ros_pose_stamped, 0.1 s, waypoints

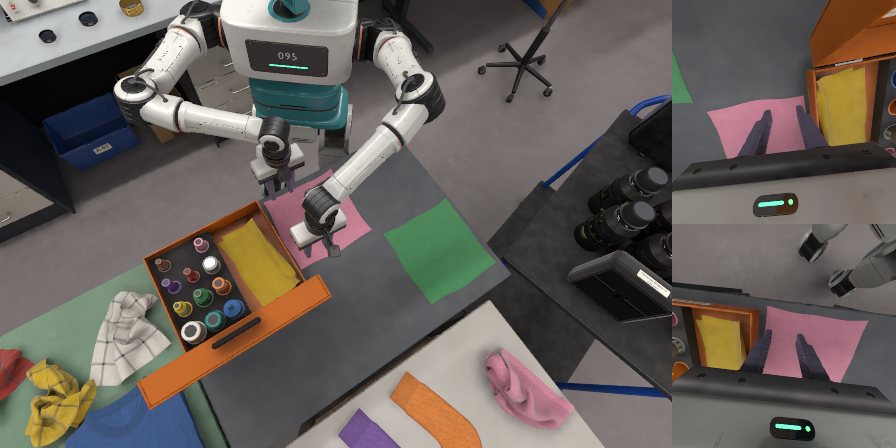R 397 -7 948, 3 -4 -100, -57 82 -5, 45. L 560 112 946, 3 -4 -100, 57 -82 4, 45. Base. Camera 863 147 1849, -39 1 -92, -8 100 5
right_pose: {position: {x: 0.3974, y: -0.0067, z: 0.9477}, orientation: {x: -0.301, y: 0.953, z: -0.023, w: 0.009}}
right_gripper: {position: 0.0451}
left_pose: {position: {x: 0.5604, y: 0.1125, z: 0.9464}, orientation: {x: 0.953, y: 0.301, z: 0.007, w: 0.021}}
left_gripper: {position: 0.0454}
base: {forward: 0.0000, left: 0.0000, turn_left: 0.000}

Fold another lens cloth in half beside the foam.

right_pose: {position: {x: 0.3836, y: 0.0067, z: 0.9400}, orientation: {x: -0.308, y: 0.950, z: -0.045, w: 0.014}}
right_gripper: {position: 0.0491}
left_pose: {position: {x: 0.5469, y: 0.1251, z: 0.9393}, orientation: {x: 0.948, y: 0.316, z: 0.015, w: 0.043}}
left_gripper: {position: 0.0494}
